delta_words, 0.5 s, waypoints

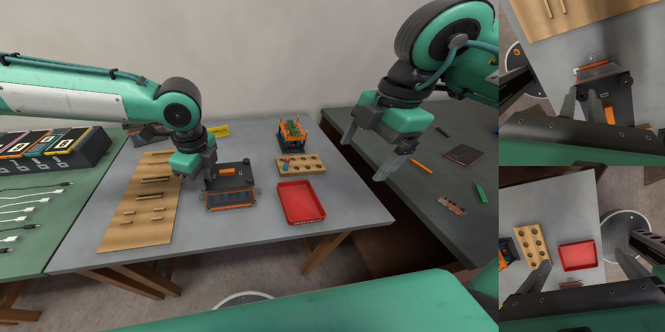R 247 241 276, 0 100 0, 14 -1 -99, 110. L -118 334 278, 0 100 1, 32 -1 95, 19. Base. Head -8 45. Camera 456, 0 71 71, 100 0 0

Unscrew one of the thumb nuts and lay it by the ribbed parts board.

R right 0 L left 4 up 18 away 6 cw 17 close 19 B500500500 E501500
